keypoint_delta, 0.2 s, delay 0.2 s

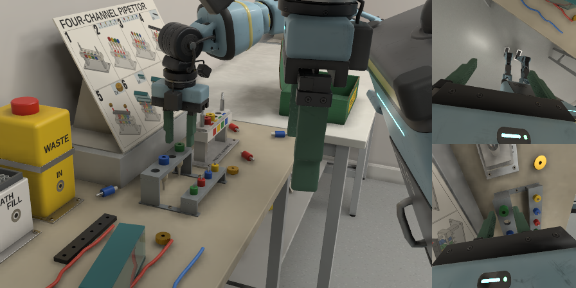R -62 409 1022, 0 100 1, 94 0 -35, 38. L 85 177 431, 0 100 0, 10 0 99, 110. Base. Camera 502, 1 38 93, 100 -4 0

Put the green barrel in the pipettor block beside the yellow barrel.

R500512501 L500500500 B500500500
